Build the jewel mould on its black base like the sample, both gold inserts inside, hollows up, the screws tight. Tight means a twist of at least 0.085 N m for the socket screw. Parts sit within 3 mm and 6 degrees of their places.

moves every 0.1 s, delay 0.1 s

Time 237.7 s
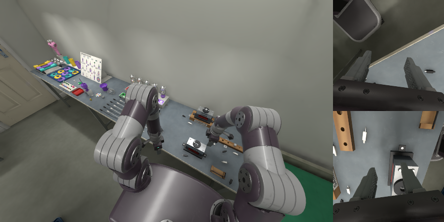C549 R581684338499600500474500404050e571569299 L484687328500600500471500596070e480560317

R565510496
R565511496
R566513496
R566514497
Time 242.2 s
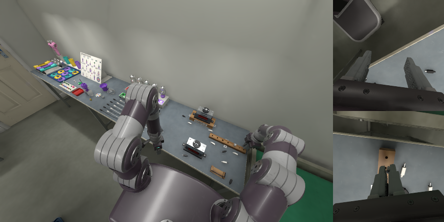C549 R641698335501600501482501402008e604592296 L483687328500600500471500596070e480560317

R443478498499481501500
R438478498500480501500
R436480498500479501500
R436482498500478501500
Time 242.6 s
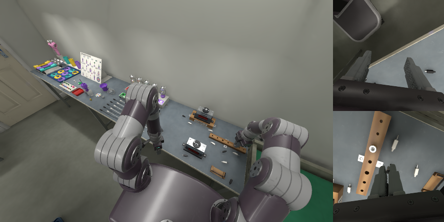C549 R618689335501600501508501400008e590576296 L484687328500600500471500596070e480560317

R436483498499478501500
R435483498499479501500
R435485498499479501500
R436487499500479501500
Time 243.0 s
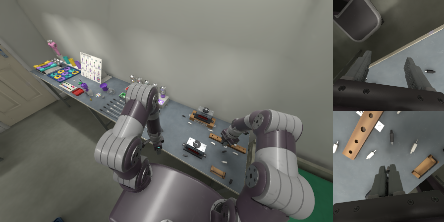C549 R591682334501600500538500408008e574567296 L484687328500600500471500596070e480560317

R438489498500479501500
R442492498500480502500
R451497499499483502500
R462501499500487501500
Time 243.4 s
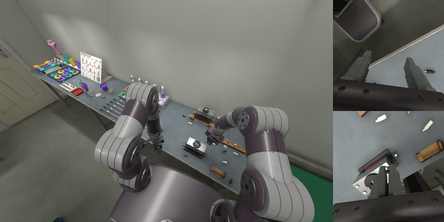C549 R567678334501600500563500422008e561562295 L484687328500600500471500596070e481560317

R477506499500492501500
R489509499
hold
R499502499
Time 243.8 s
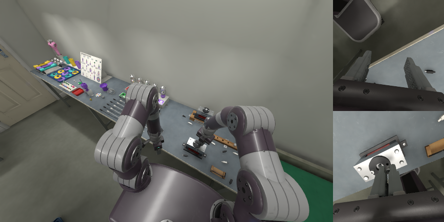C549 R558680334500600500570500429008e557564296 L484687328500600500471500596070e481560317

hold
hold
hold
hold
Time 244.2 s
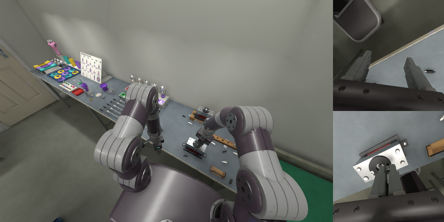C549 R558681334500600500570500429008e557564296 L484687328500600500471500596070e481560317

R501499499
hold
R501499499
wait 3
R500501500
R500503500
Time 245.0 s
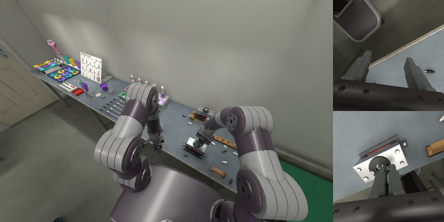C549 R558681334500600500570500429008e557564297 L484687328500600500471500596070e480560317

R500504500
R500504500
R500504500
R500505499
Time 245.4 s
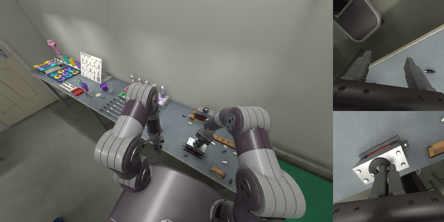C549 R558683334500600500570500429008e557566297 L484687328500600500471500596070e480560317

R500505498
R500505498
R500504499
R500504499
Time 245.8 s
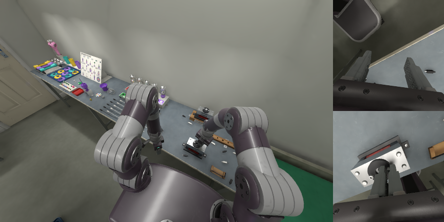C549 R558686334500600500570500429008e557568299 L484687328500600500471500596070e480560317

R500504499
R500505499
R500499499
hold
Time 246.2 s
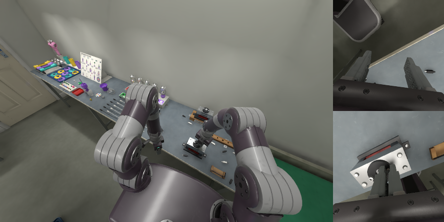C549 R558687335500600500570500429008e558569300 L484687328500600500471500596070e481560317

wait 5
R500500499
hold
hold
R500500499500524500500
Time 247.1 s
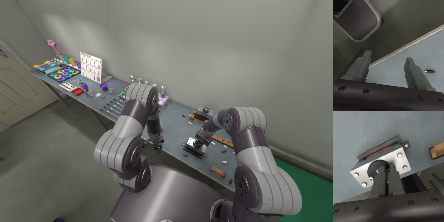C549 R558687334500600500570500429008e557568299 L484687328500600500471500596070e481560317

R500500499500548499500
R500500499500559499500
R500500499500559499500
R500500499500560500500
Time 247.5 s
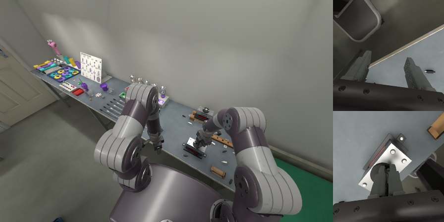C549 R558687334500600500513500401008e557568299 L484687328500600500471500596070e481560317

R500500499500560500500
R500500499500560499500
R500500499500560499500
R500500499501560500500
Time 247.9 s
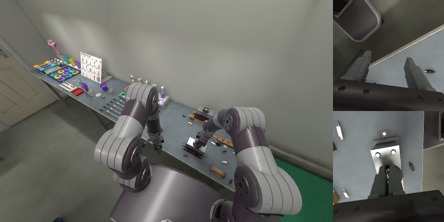C549 R558687334500600500441500419008e557569299 L484687328500600500471500596070e481560317

R500500499501560500500
R500500499500560500500
R500500499500560500500
R500500499500560499500
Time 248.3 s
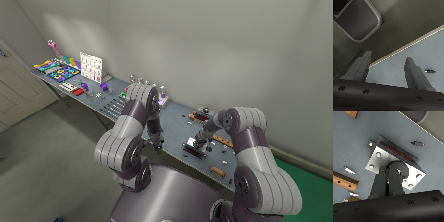C549 R558687334500600500400500503008e557568299 L484687328500600500471500596070e481560317

R500500499500560499500
R500500499500560500500
R500500499500560500500
R500500499500559500500
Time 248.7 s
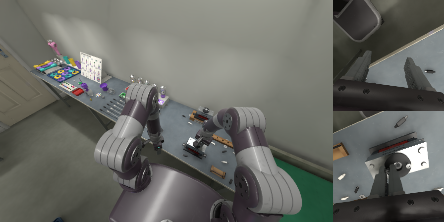C549 R558687334500600500430500571008e557569299 L484687328500600500471500596070e481560317

R500500499501560499500
R500500499501560499500
R500500499500560499500
R500500499500560500500
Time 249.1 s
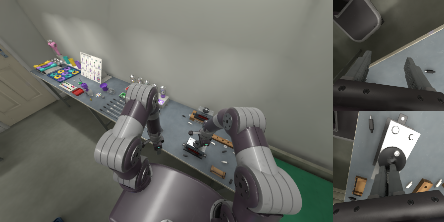C549 R558687334500600500518500598008e557569300 L484687328500600500471500596070e481560317

R500500499500560500500
R500500499501560500500
R500500499500556499500
R500500499500536499500
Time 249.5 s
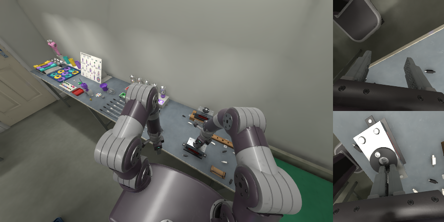C549 R558687334500600500581500559008e557569299 L484687328500600500471500596070e480560317

hold
hold
R500500499500500500500
R500500499500496500510
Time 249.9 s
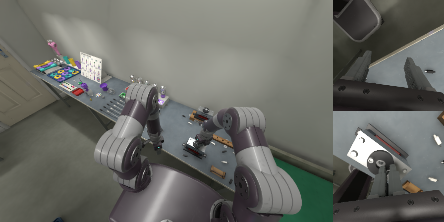C549 R558687334500600500595500530008e557569300 L484687328500600500471500596070e480560317

R500500499500476500500
R500500499500454501500
R500499499500443501500
R500499499500441501500
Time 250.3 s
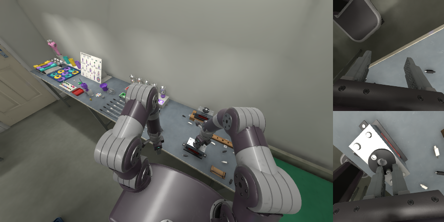C549 R558687334500600500574500568018e557569300 L484687328500600500471500596070e481560317

R500499499500440500500
R500499499500440500500
R500499499500440501500
R500499499500440501500
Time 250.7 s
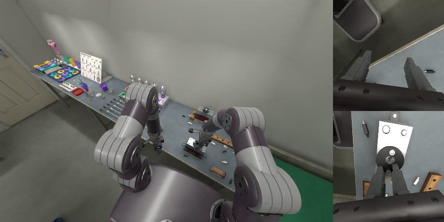C549 R558687334501600500497500600018e557569300 L484687328500600500471500596070e480560317

R501500499500440501500
R500500499500440501500
R500499499500440500500
R500499499500440500500
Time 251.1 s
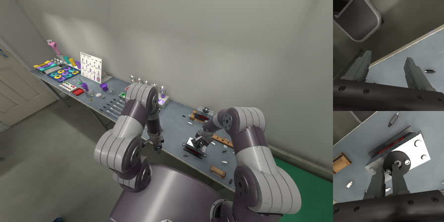C549 R558687334500600500422500563018e557569300 L484687328500600500471500596070e480560317

R500499499500440500500
R500499499500441501500
R500499499500441501500
R500500499500440500500
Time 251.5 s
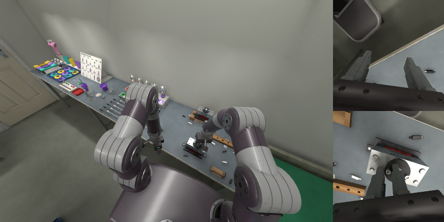C549 R558687334500600500402500482018e557569300 L484687328500600500471500596070e481560317

R500500499500440500500
R500499499500440500500
R500499499500440501500
R500499499500440501500
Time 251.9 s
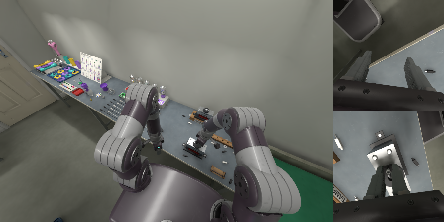C549 R558687334500600500450500413018e557569300 L484687328500600500471500596070e480560317

R501499499500441500500
R501499499501441500500
R500499499500440501500
R500499499500440501500
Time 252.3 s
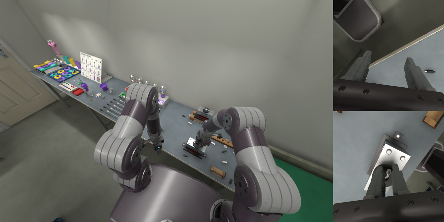C549 R558687334500600500533500406018e557569300 L484687328500600500471500596070e480560317

R500499499500440500500
R500499499501445500500
R500499499500465500500
R500499499500486500500
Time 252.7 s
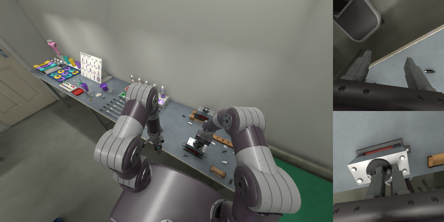C549 R558687334500600500591500458018e557569300 L484687328500600500471500596070e480560317

hold
hold
R500499499500500500481
R500499499500504500500
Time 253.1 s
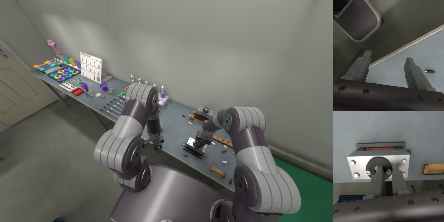C549 R558687334500600500593500463018e557569300 L484687328500600500471500596070e480560317

R500499499500524500500
R500499499500546500500
R500499499500558500500
R500499499500560499500
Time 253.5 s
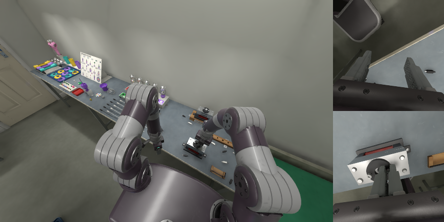C549 R558687334500600500569500428008e557569300 L484687328500600500471500596070e480560317

R500499499500560499500
R500499499500560499500
R500499499500560500500
R500499499500559500500
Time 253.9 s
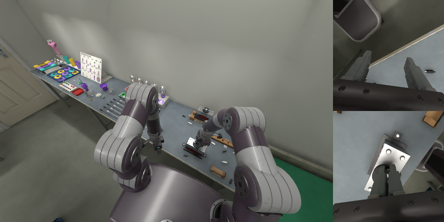C549 R558687334500600500490500401008e557569300 L484687328500600500471500596070e480560317

R500499499500560499500
R500499499500560499500
R500499500500559499500
R500499500501559500500
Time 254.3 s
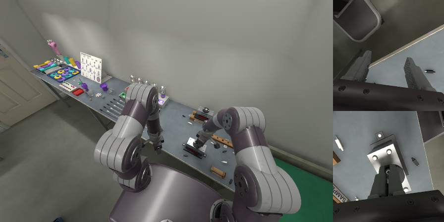C549 R558687334500600500418500443008e557569300 L484687328500600500471500596070e480560317

R500499499501560500500
R500499499500560500500
R500499499500560499500
R500499499500560499500
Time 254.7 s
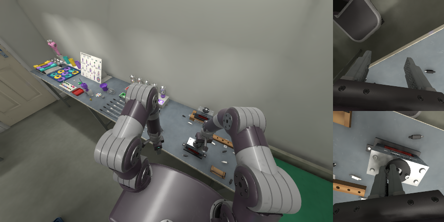C549 R558687334500600500403500525008e557569300 L484687328500600500471500596070e481560317

R500499499500559500500
R500499499500559500500
R500499499500560499500
R500499499501560499500
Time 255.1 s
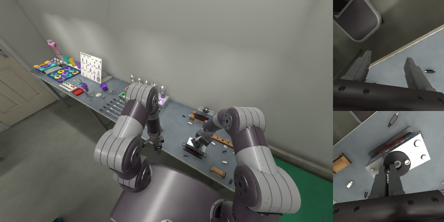C549 R558687334500600499447500585008e557569300 L484687328500600500471500596070e480560317

R500499499501560499500
R500499499500560500500
R500499499500560500500
R500499498500560499500
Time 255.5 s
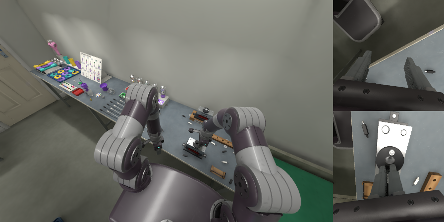C549 R558687334500600500530500596008e557569300 L484687328500600500471500596070e480560317

R500499498500560499500
R500499499500555499500
R500499499501535500500
R500499499501514500500
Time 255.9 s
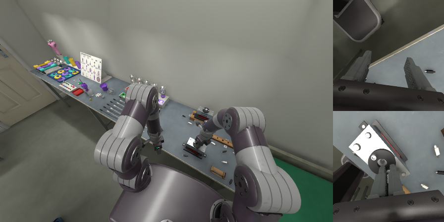C549 R558687334500600499594500535008e557569300 L484687328500600500471500596070e480560317

hold
hold
R500499499500496500510
R500499499500476500500
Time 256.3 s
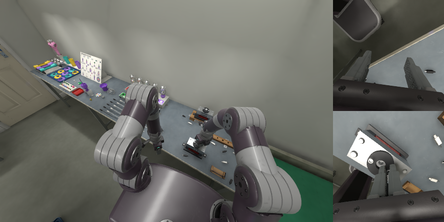C549 R558687334500600500595500530008e557569300 L484687328500600500471500596070e480560317

R500499499500454500500
R500499499500443500500
R500500499500441500500
R500500499500440501500
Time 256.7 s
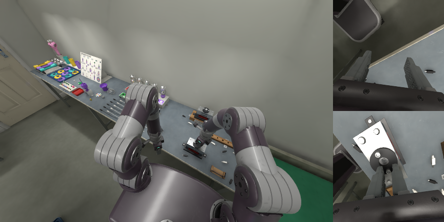C549 R558687334500600500558500581018e557569300 L484687328500600500471500596070e480560317

R500499499500440501500
R500499499500440501500
R500499498500440500500
R500499499500440500500
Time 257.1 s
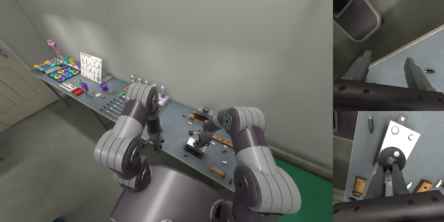C549 R558687334500600500476500597018e557569300 L484687328500600500471500596070e480560317

R500499499500441500500
R500499499500441501500
R500499499500440501500
R501499499500440500500
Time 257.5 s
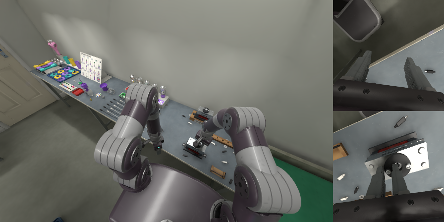C549 R558687334500600500411500545018e557569300 L484687328500600500471500596070e481560317

R501500499500440500500
R500500499500440500500
R500499499500441500500
R500499499500440500500
